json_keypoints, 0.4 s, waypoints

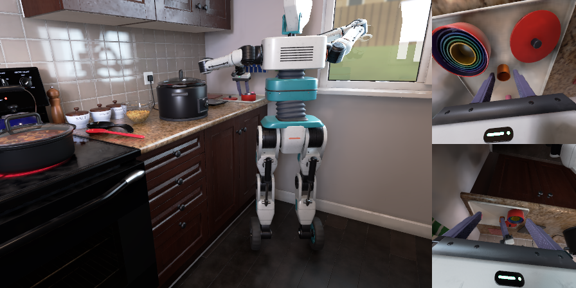R 367 -8 1084, 32 56 -77, -87 50 0, 128. L 503 237 951, 30 -17 -94, 50 87 0, 53. Base. Camera -1555 357 1226, 95 5 -31, 4 -100 -3
{"right": {"points": [329.2, -75.1, 1176.2, 431.4, -45.1, 1083.9, 303.2, 28.7, 1084.4]}, "left": {"points": [467.2, 257.3, 1063.4, 521.6, 268.7, 951.0, 485.4, 205.6, 950.6]}, "base": [0.0, 0.0, 0.000]}

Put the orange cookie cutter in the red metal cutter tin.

{"right": {"points": [328.8, -74.2, 1176.5, 431.1, -45.1, 1084.0, 303.5, 29.8, 1084.7]}, "left": {"points": [467.9, 257.6, 1063.4, 519.8, 265.1, 950.7, 487.1, 209.2, 950.5]}, "base": [-0.5, 0.1, 0.000]}
